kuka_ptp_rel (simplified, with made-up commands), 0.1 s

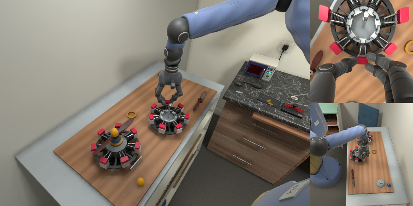R joints 118 43 -121 115 -71 13 111, 696 -248 96, 0 0 -100, 66 75 0, 20, tips 0 -21 177, 15 22 178, -15 21 177. Torso joints 636. Base. Camera 249 267 672, 54 -51 -66, -66 -75 4

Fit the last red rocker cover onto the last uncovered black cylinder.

PTP_REL {A1 0.08, A2 0.01, A3 0.07, A4 0.02, A5 -0.09, A6 0.09, A7 0.01}
GRIP(21.0)
SET_thumb({thumb_x 0.0, thumb_y -2.3, thumb_z 0.6})
SET_index({index_x 0.0, index_y 2.1, index_z 0.5})
SET_middle({middle_x 0.0, middle_y 2.1, middle_z 0.4})
